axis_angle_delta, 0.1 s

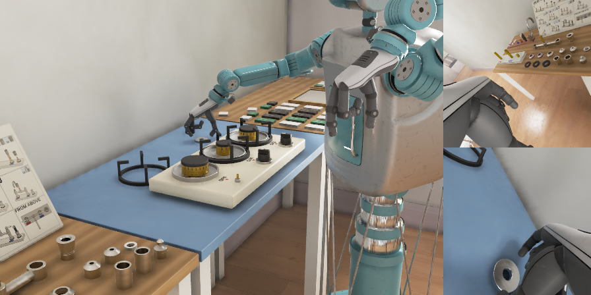R 445 -512 25, 0 0 -100, 99 -15 0, 40, tips 15 9 118, 15 84 116, 7 43 74. L 389 489 343, 0 0 -100, -97 -24 0, 48, tips 15 -3 124, 15 -90 126, 6 -43 74. Base. Camera 858 1334 628, -24 -91 -33, -97 26 -2

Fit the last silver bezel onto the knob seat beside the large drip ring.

right position: 0.0 0.0 -1.1; rotation: 0.21 -0.94 -0.28 0.1; gripper: 3.9; thumb: 0.0 0.0 -0.2; index: 0.0 0.0 -0.1; middle: 0.0 0.0 0.0
left position: 0.0 0.0 0.0; gripper: 4.9; thumb: 0.0 0.0 0.0; index: 0.0 0.0 0.0; middle: 0.0 0.0 0.0
base: 0.0 0.0 0.0
